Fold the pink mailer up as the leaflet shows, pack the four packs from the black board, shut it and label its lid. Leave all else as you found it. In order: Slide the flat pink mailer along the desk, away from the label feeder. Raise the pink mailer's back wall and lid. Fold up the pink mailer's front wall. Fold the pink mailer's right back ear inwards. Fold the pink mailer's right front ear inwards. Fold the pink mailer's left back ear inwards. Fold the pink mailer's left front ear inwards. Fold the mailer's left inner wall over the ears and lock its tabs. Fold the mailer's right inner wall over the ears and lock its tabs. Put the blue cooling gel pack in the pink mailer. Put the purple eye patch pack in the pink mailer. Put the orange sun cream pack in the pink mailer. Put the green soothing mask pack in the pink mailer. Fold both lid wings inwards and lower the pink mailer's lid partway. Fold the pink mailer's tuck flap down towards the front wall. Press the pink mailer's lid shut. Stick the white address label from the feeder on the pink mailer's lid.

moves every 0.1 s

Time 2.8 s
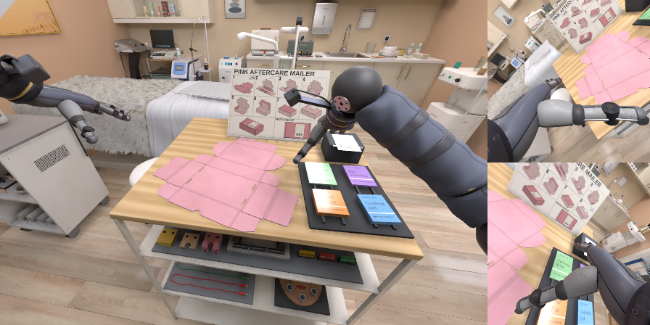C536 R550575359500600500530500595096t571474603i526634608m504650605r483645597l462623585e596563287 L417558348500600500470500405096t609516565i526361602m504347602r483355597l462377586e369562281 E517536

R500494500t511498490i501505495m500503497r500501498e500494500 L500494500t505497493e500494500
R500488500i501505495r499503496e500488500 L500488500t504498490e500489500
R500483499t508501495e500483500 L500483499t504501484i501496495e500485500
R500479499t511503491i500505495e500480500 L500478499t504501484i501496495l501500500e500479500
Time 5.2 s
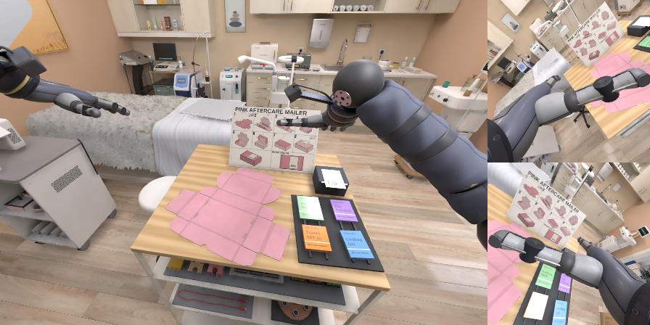C536 R550573359500600500530500595096t622503533i527646594m504653602r482645597l462624585e596562287 L417556348500600500470500405096t622499531i527357597m504347602r483355597l461375582e369560280 E517536

R500490500e501488499 L500490500e501493502
R501496500e500493500
Re500498500
hold
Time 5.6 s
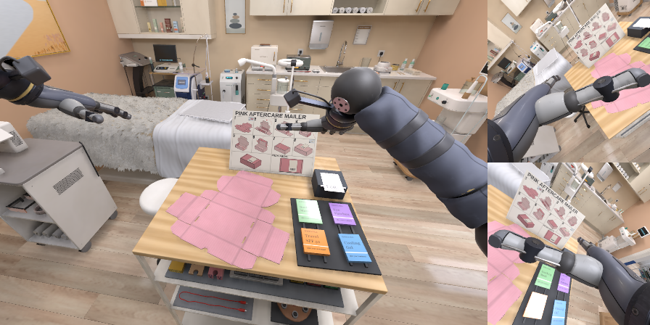C536 R551575359500600500530500595096t622503533i527646594m504653602r482645597l462624585e596564287 L417558348500600500470500405096t622499531i527357597m504347602r483355597l461375582e370563281 E517536

R500499500
hold
hold
B500500504
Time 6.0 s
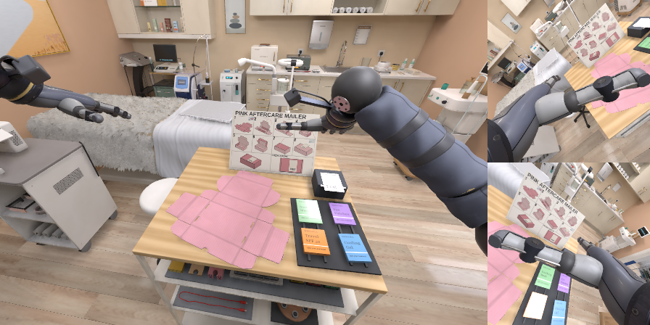C536 R551575359500600500530500595096t622503533i527646594m504653602r482645597l462624585e596564287 L417558348500600500470500405096t622499531i527357597m504347602r483355597l461375582e370563281 E517536

B500500511
B500500519
B500500527
R498499500 L499500499 B500500534
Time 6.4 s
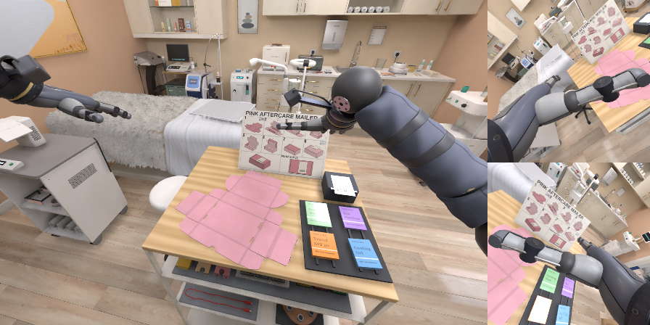C536 R550575359500600500530500595096t622503533i527646594m504653602r482645597l462624585e597564286 L416558348500600500470500405096t622499531i527357597m504347602r483355597l461375582e370563282 E517536

L499500499 B500500541
L499500499 B500500548
L499499499 B500500555
R499500500 B500500560
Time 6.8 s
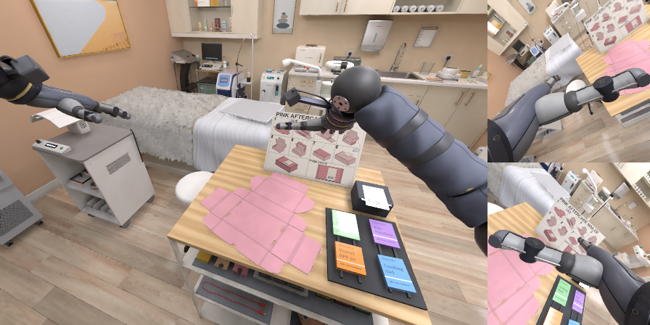C536 R550575359500600500530500595096t622503533i527646594m504653602r482645597l462624585e596564287 L416558348500600500470500405096t622499531i527357597m504347602r483355597l461375582e369563281 E517536

B500500565
L499500499 B500500570
B500500574
R499499499 B500500578
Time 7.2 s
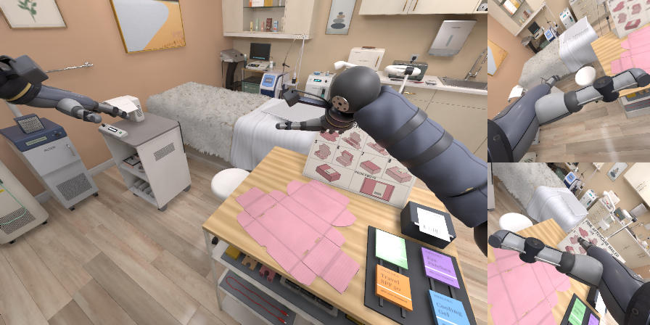C536 R550575359500600500530500595096t622502533i527646594m504653602r482645597l462624585e598564284 L416558348500600500470500405096t622499531i527357597m504347602r483355597l461375582e371564285 E517536

B500500581
B500500583
B500500584
B500500585
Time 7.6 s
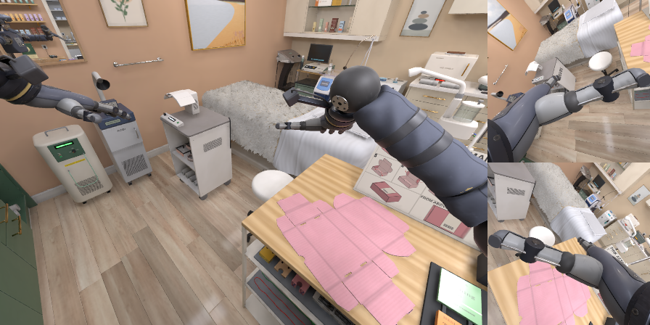C536 R550575359500600500530500595096t622502533i527646594m504653602r482645597l462624585e598564284 L416558348500600500470500405096t622499531i527357597m504347602r483355597l461375582e372564285 E517536

B500500585
B500500584
B500500582
B500500580
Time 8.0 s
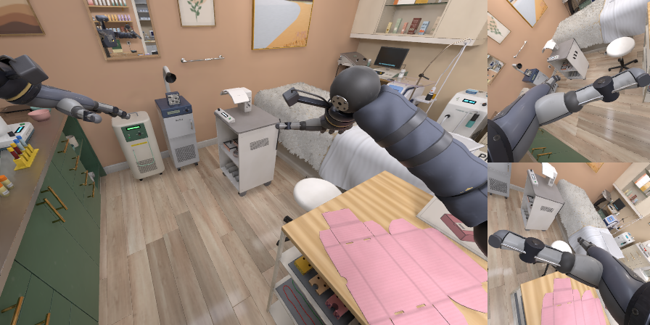C536 R550575359500600500530500595096t622502533i527646594m504653602r482645597l462624585e598564284 L416558348500600500470500405096t622499531i527357597m504347602r483355597l461375582e372564285 E517536

B500500577
B500500573
B500500569
B500500564
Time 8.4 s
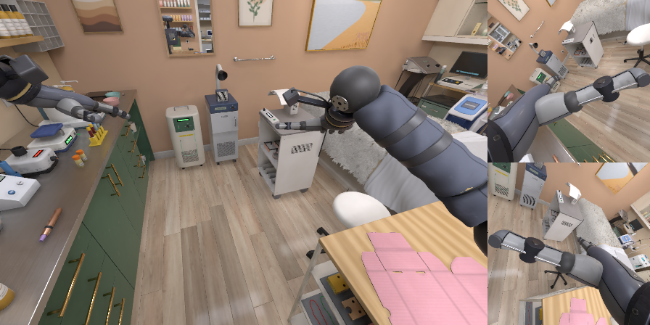C536 R550575359500600500530500595096t622502533i527646594m504653602r482645597l462624585e598564285 L416558348500600500470500405096t622499531i527357597m504347602r483355597l461375582e371564284 E517536

B500500558
B500500552
B500500546
R502500499 B500500539
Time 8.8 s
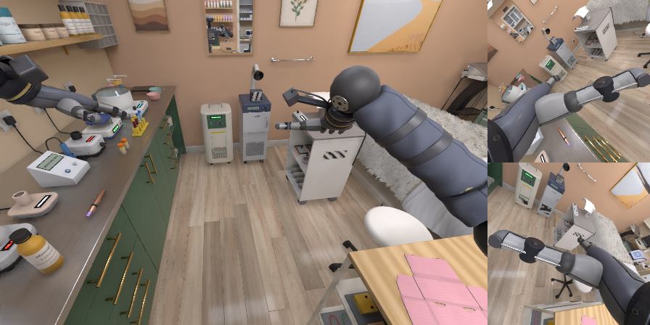C536 R550575359500600500530500595096t622502533i527646594m504653602r482645597l462624585e597564286 L416558348500600500470500405096t622499531i527357597m504347602r483355597l461375582e371564283 E517536

L502500500 B500500532
B500500524
B500500517
R502500500 L502499501 B500500509
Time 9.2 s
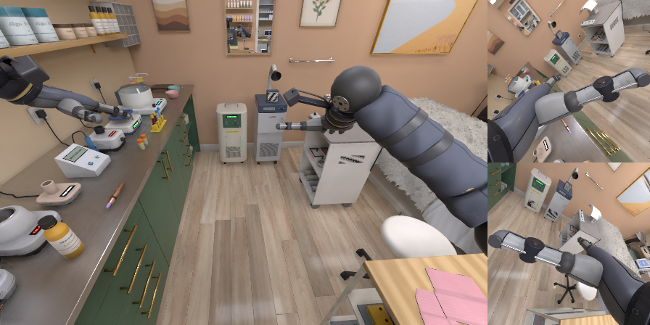C536 R550575359500600500530500595096t622502533i527646594m504653602r482645597l462624585e597564287 L417558348500600500470500405096t622499531i527357597m504347602r483355597l461375582e370563282 E517536

B503500503
B512500499
B525500499
B538500499
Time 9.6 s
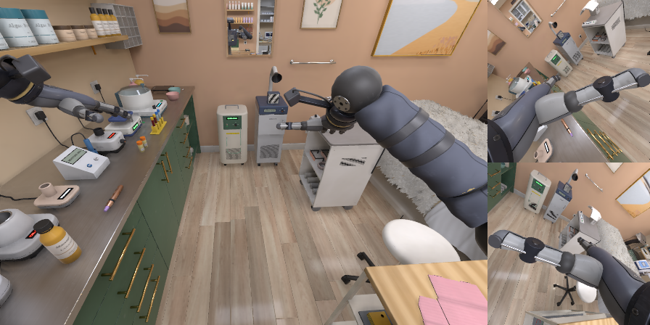C536 R551574359500600501530499595096t622502533i527646594m504653602r482645597l462624585e596564287 L417557349500600501470501405096t622499531i527357597m504347602r483355597l461375582e369563281 E517536

B548500499
B556500499
B562500500
B564500500
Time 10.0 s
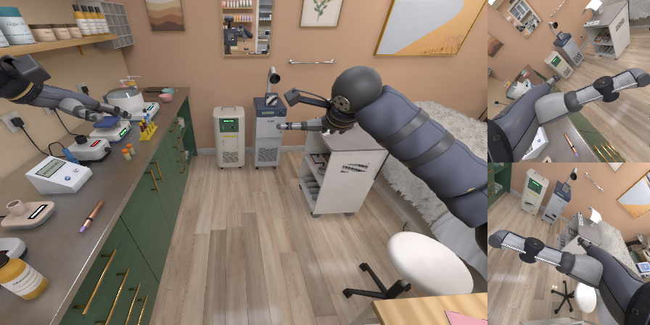C536 R551575359500600500530500595096t622502533i527646594m504653602r482645597l462624585e596564287 L417558348500600500470500405096t622499531i527357597m504347602r483355597l461375582e370563281 E517536

B563500500
B558500500
R500500499 B551500500
B542500500
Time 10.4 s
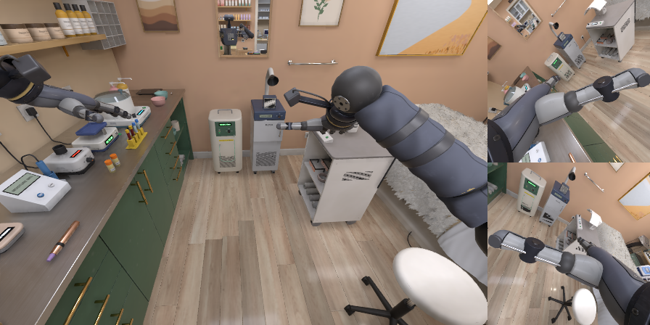C536 R550575359500600499530501595096t622502533i527646594m504653602r482645597l462624585e595564284 L417558348500600500470500405096t622499531i527357597m504347602r483355597l461375582e368562277 E517536

B531500500
B517500500
B505500498
B500500493
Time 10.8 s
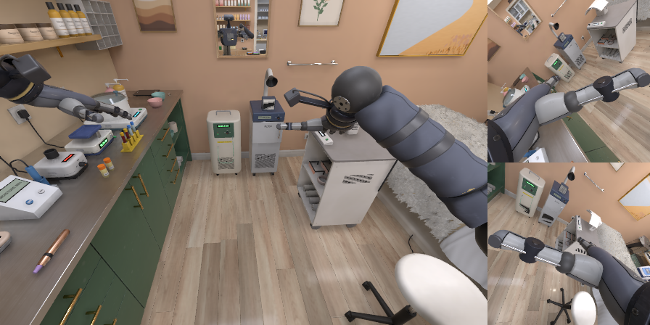C536 R550575359500600499530501595096t622502533i527646594m504653602r482645597l462624585e596564286 L417558348500600500470499405096t622499531i527357597m504347602r483355597l461375582e369562280 E517536

B499500485
B500500477
B500500469
R503502502 B500500461
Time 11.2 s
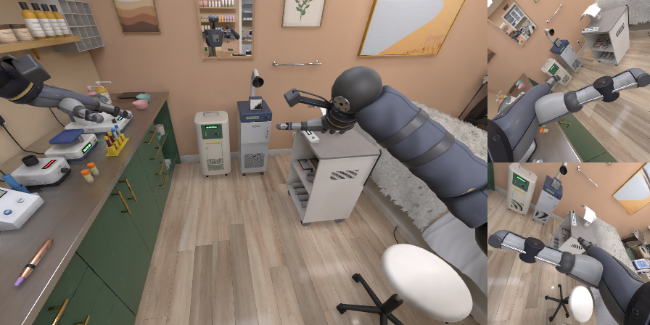C536 R551575359500600500530500595096t622502533i527646594m504653602r482645597l462624585e595564288 L417558348500600500470500405096t622499531i527357597m504347602r483355597l461375582e369563279 E517536

L502500500 B500500453
B500500447
R501499498 B500500441
B500500435
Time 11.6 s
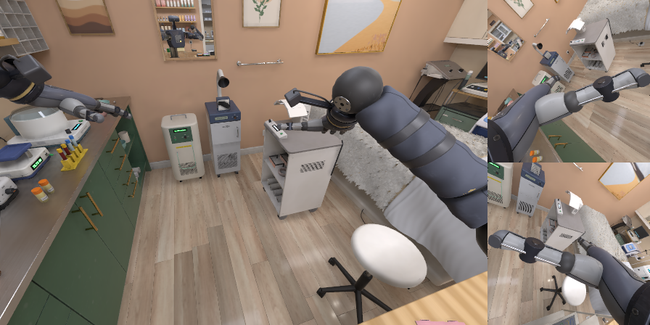C536 R551575359500600500530500595096t622502533i527646594m504653602r482645597l462624585e595564290 L417558348500600500470500405096t622499531i527357597m504347602r483355597l461375582e368562278 E517536

L501500501 B500500430
R501500500 B500500426
L501499500 B500500422
L501499499 B500500419
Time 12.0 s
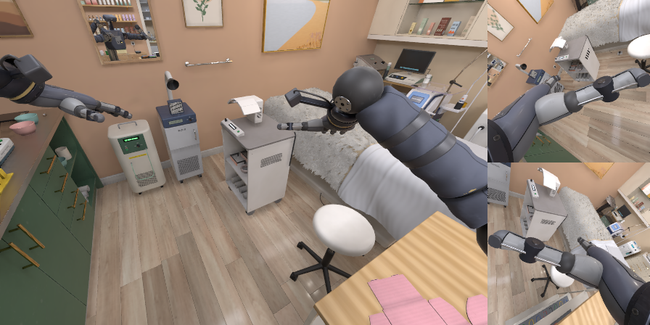C536 R551575359500600500530500595096t622502533i527646594m504653602r482645597l462624585e595564290 L417558349500600500470500405096t622499531i527357597m504347602r483355597l461375582e368562277 E517536

R501499499 B500500418
B500500417
B500500416
B500500416
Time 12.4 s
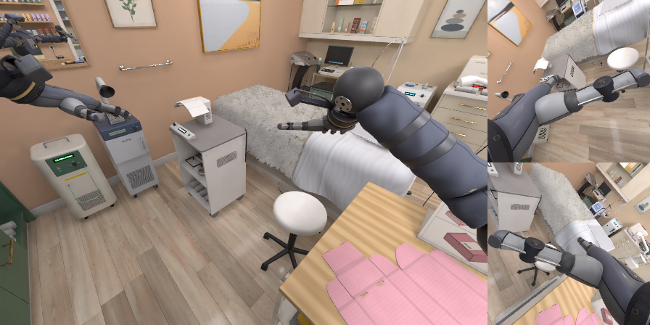C536 R551575359500600500530500595096t622502533i527646594m504653602r482645597l462624585e595564290 L417558348500600500470500405096t622499531i527357597m504347602r483355597l461375582e367562276 E517536

B500500418
B500500420
B500500423
B500500426
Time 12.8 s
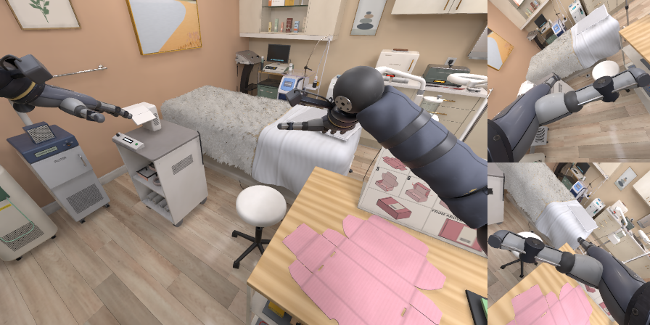C536 R551575359500600500530500595096t622502533i527646594m504653602r482645597l462624585e595564289 L417558348500600500470500405096t622499531i527357597m504347602r483355597l461375582e368562277 E517536

B500500431
B500500437
B500500443
B500500449
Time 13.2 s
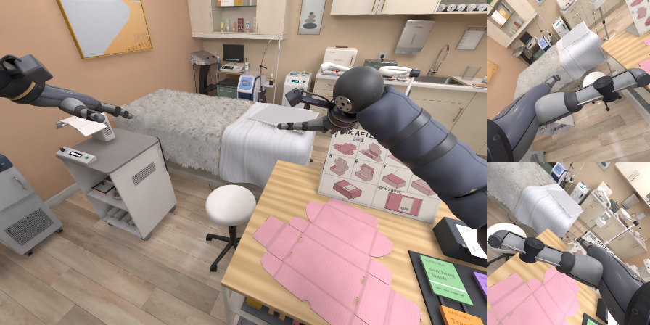C536 R551575359500600500530500595096t622502533i527646594m504653602r482645597l462624585e595564289 L417558348500600500470500405096t622499531i527357597m504347602r483355597l461375582e368562278 E517536

R499500500 L499500499 B500500456
B500500463
B500500471
R499500500 L499500499 B500500479
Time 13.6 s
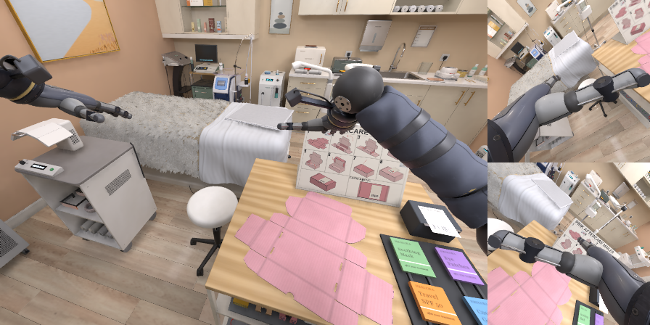C536 R551575359500600500530500595096t622502533i527646594m504653602r482645597l462624585e596564287 L417558348500600500470500405096t622499531i527357597m504347602r483355597l461375582e369562280 E517536

B500500488
R498499500 L498500499
hold
hold
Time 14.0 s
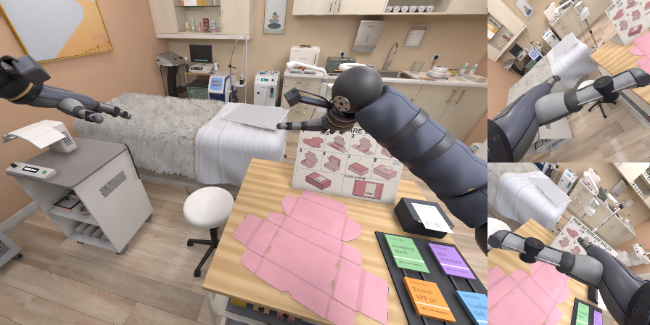C536 R551575359500600500530500595096t622502533i527646594m504653602r482645597l462624585e596564287 L417558348500600500470500405096t622499531i527357597m504347602r483355597l461375582e370563281 E517536

hold
hold
hold
E490507
